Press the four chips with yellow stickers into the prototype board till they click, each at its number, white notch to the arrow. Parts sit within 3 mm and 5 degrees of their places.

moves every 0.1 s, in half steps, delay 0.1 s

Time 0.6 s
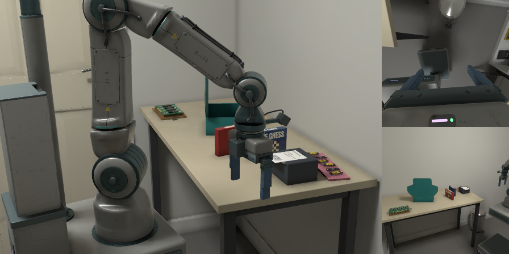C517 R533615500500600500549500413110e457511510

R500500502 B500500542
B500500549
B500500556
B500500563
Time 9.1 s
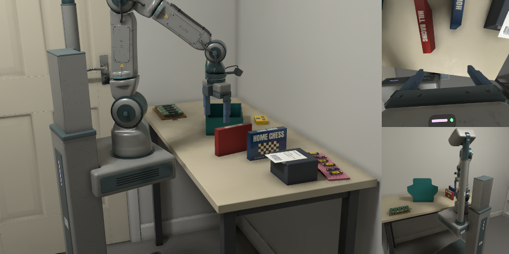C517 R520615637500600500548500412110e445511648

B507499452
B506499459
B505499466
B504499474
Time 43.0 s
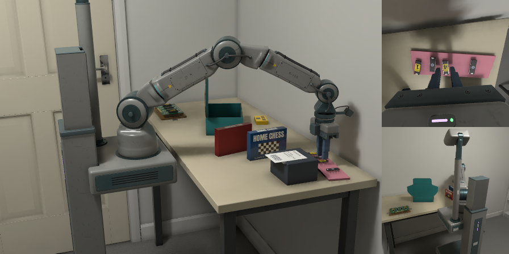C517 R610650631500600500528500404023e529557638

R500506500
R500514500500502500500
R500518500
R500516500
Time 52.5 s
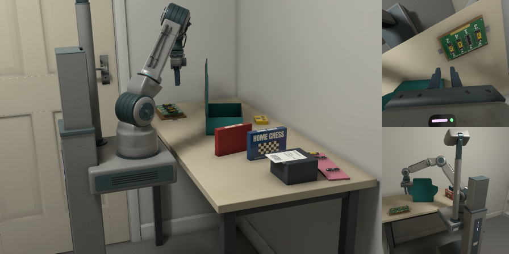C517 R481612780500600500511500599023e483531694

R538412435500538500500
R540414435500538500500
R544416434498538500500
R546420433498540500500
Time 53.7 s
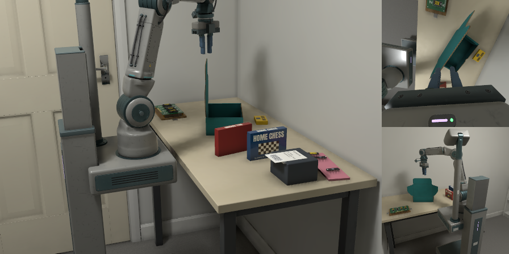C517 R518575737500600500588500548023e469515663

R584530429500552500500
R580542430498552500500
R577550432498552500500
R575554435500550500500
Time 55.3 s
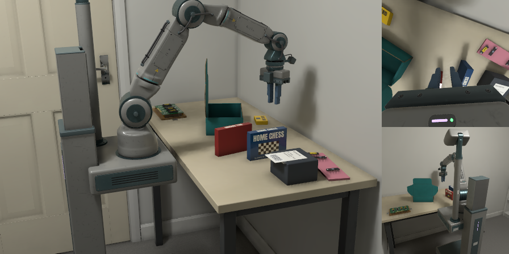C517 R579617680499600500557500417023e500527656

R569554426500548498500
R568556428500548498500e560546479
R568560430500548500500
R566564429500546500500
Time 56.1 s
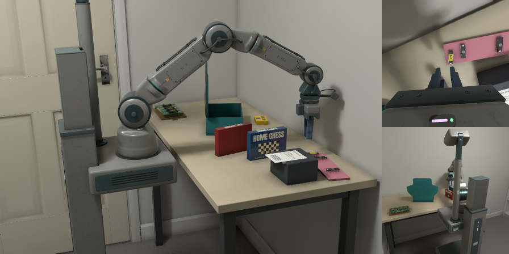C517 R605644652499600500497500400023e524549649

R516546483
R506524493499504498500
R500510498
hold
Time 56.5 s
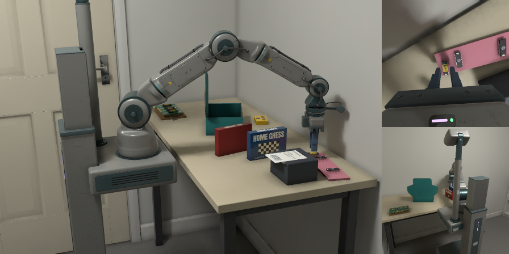C517 R607650649500600500491500400023e527553649

hold
hold
R500508502500498500500
R498516501
R498518500
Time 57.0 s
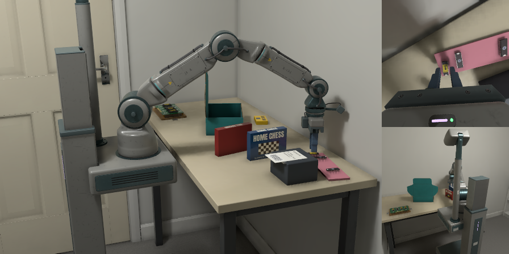C517 R607652650500600500492500400023e527554649

R500512500
R500508500
R500504500500500500477
hold
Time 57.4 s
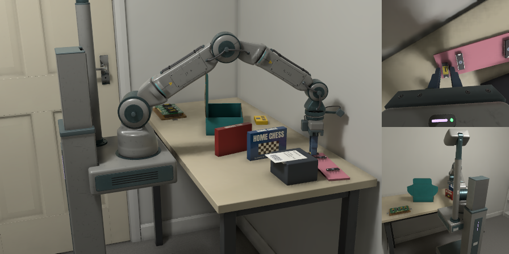C517 R607654650500600500492500400013e528554649

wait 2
R500498500
R498486501500498500500
R494468507500496500500
R480442522500486500500
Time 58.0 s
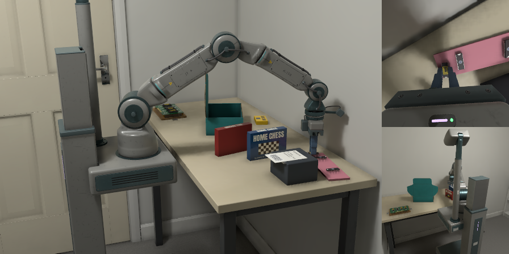C517 R606652650500600500493500400013e527553649

R466424539500476500500
R454418557500468500500
R445424567500462502500
R440432574500458502500
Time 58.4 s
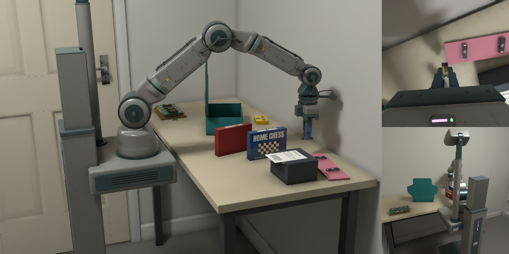C517 R599637659501600500511500401013e517541652

R437436578500454500500
R434440579500454500500
R434444579500454502500
R434446579500454502500
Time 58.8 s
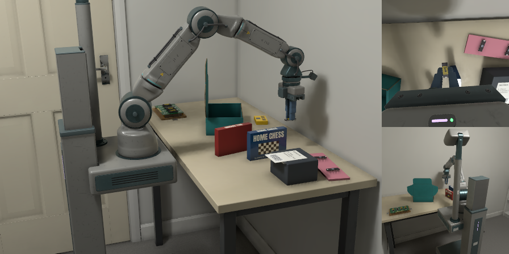C517 R586624675501600500542499409013e505530656

R432446579500452502500
R432444579502452500500
R432446579502452500500
R432446579500452502500
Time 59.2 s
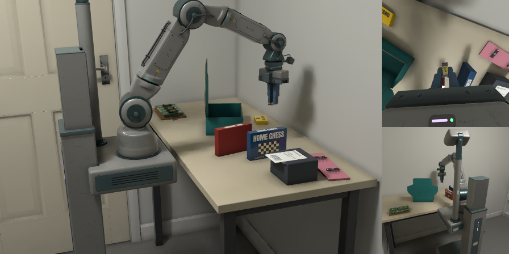C517 R572613691501600500570500429013e494524658

R430446578500452502500
R429444576500452500500
R428444572500452500500
R426442569500452500500
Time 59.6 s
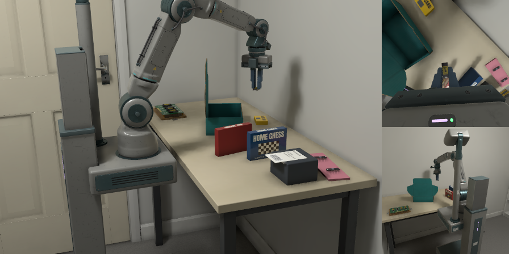C517 R558601707500600500591500457013e485519660

R426442569500450502500
R426442569500450502500
R426442571500450500500
R426442571500450500500
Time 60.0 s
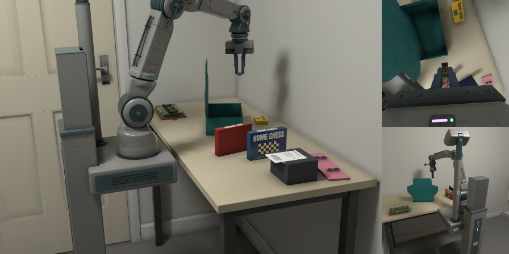C517 R542589722500600500600500492013e478517662

R426444571500450500500
R426450573500448500500
R422456572500448500500
R417466573500446502500
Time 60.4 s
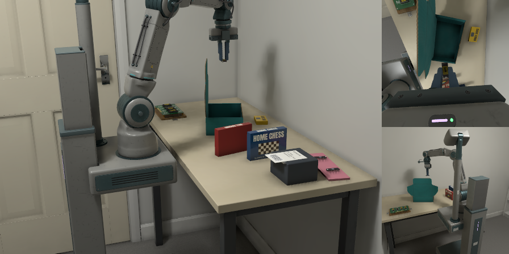C517 R527578737501600500596500529013e474517665

R415480575500446502500
R415498575500446500500
R415516575502448500500
R422536572502450500500
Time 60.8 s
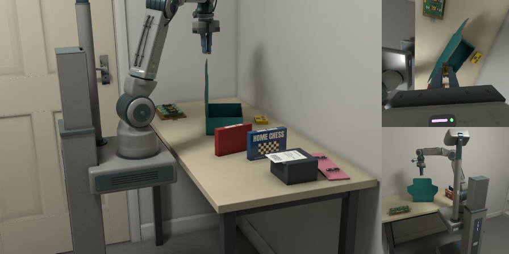C517 R509575752501600500578500563013e475518671

R429554574500452500500
R438566574500454500500
R442572573500456500500
R449576570500456500500
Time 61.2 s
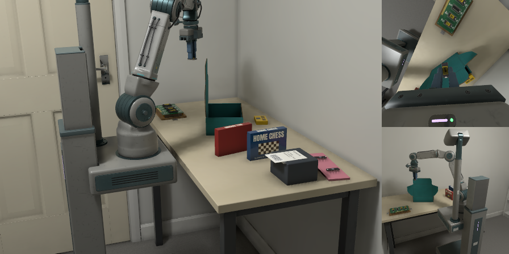C517 R494586767500600500552500585013e479523682

R451578571500458500500
R453582571502460500500
R455584570502462500500
R457584568502462500500
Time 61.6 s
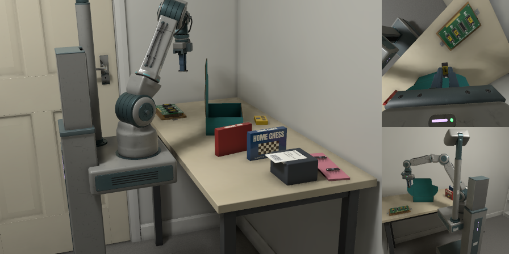C517 R484603782500600500524500597013e483532696

R460586567500462500500
R460586567500462500500
R460588565500464500500
R463590563502464500500
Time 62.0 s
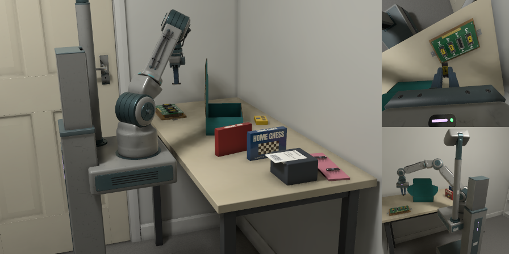C517 R475621796500600499497501600013e484546712

R464592559502466500500
R469588552502472500500
R474580541500478500500
R486558525500486500500
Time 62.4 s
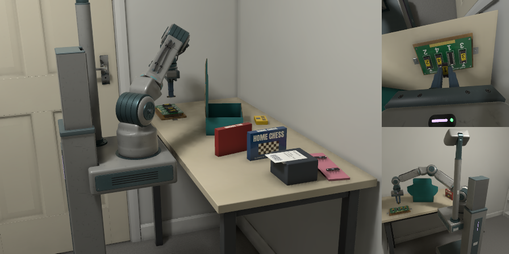C517 R469640807500600500475500597013e481560724

R493538511
R499516504502498500500
R498506500
hold
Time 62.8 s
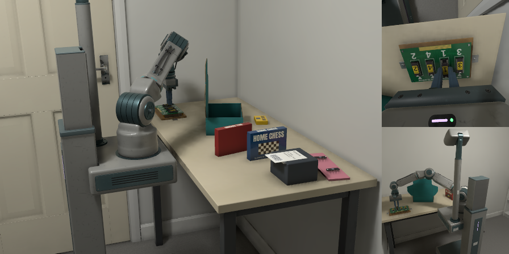C517 R467647810500600500470500596013e481563726

hold
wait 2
R500502498
R499506498
R497510497
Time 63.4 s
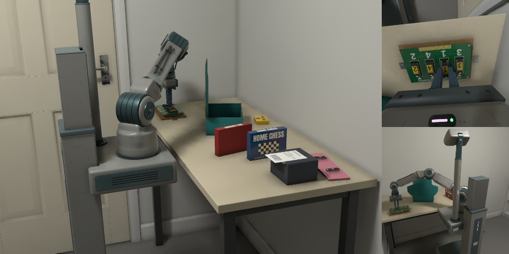C517 R467647810500600500470500596013e481563726

R495510497
R497514497
R500516500
R502518500
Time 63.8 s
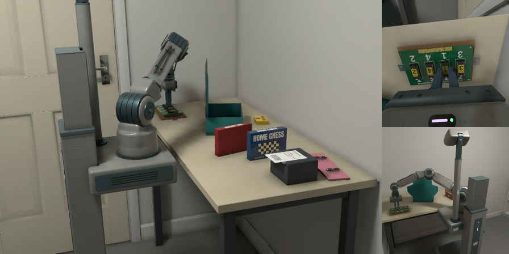C517 R466649809500600500471500596013e481564726

R502522500
hold
R500516500
R500506500e506506499
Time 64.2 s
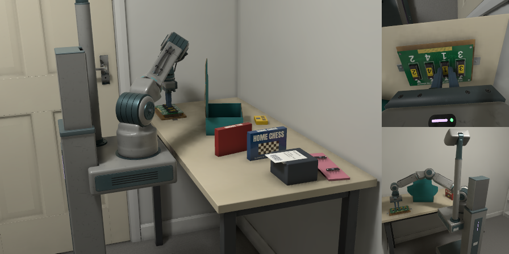C517 R466650809500600500471499596013e481564726

R500496500
R500494500
hold
hold
R500494500500500500510
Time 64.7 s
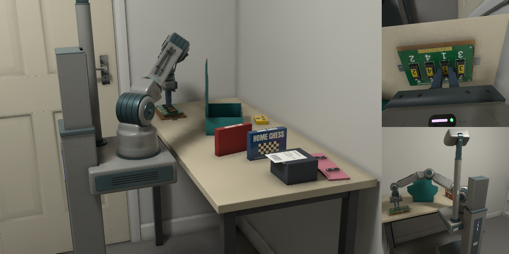C517 R466650809500600500471500596013e482564726

hold
hold
hold
R502494499
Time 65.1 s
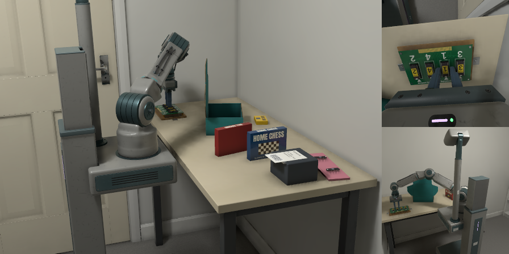C517 R466649809500600500471500596023e482564726

R500484498
R500462500500500500540
R500438500500500500540
R500424498500500500540
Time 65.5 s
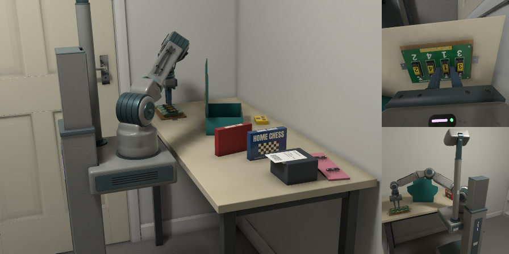C517 R466644809500600500471500596037e481561725

R500424498500500500518
R500440500
R498458500
R498478500
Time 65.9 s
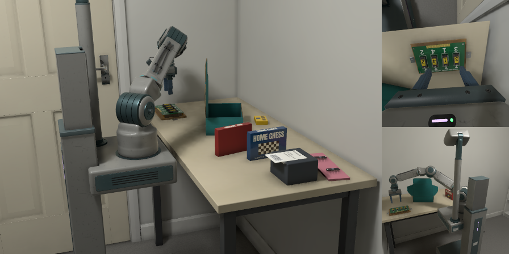C517 R466630809500600500470500596070e479557723

R500490500
hold
hold
hold
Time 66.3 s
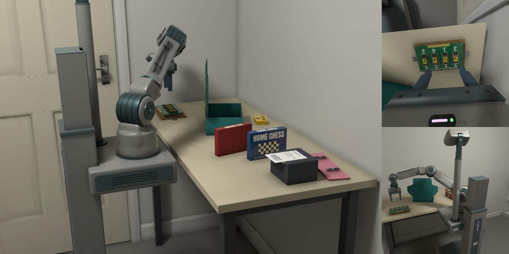C517 R466627809500600500470500596070e479556723

hold
hold
hold
hold
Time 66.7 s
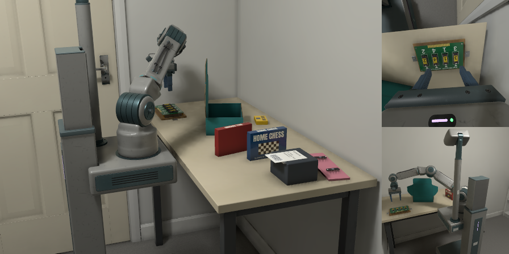C517 R466628809500600500470500596070e479557723

hold
hold
hold
hold
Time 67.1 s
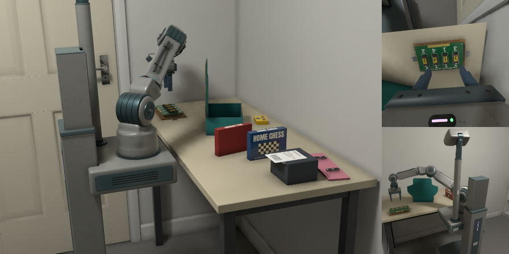C517 R466628809500600500470500596070e479557723

done
